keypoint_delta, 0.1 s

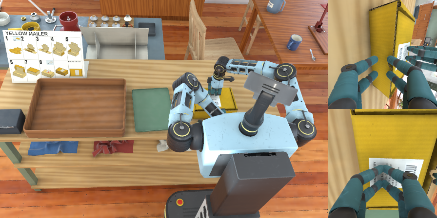R 357 1181 1029, 0 100 2, 9 2 -100, 0, tips 19 -3 130, 19 6 130, -19 4 130, -19 -5 130. L 369 1204 886, -7 60 80, -6 -80 59, 17, tips 19 17 131, 19 -16 131, -19 -17 131, -19 17 131. Base. Camera 1275, 5 79 61, 100 -7 0

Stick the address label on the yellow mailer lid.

R500506497500499498500499498t500525483i500464470m500463468r500536471 L499516509500498502501504497t500500500i500500500m500500499r500500500 B500500500
